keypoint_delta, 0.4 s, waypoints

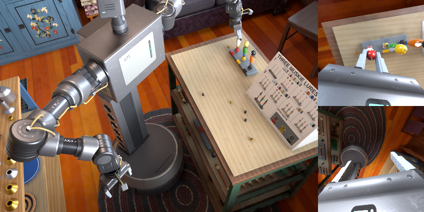R -266 1114 449, 0 100 0, -64 0 -77, 110. L 391 1181 1401, 28 96 -2, -8 0 -100, 25. Base. Camera 1355, -7 80 60, 100 9 0

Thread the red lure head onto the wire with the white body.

R500500500 L500503500499500488501500512 B500500500
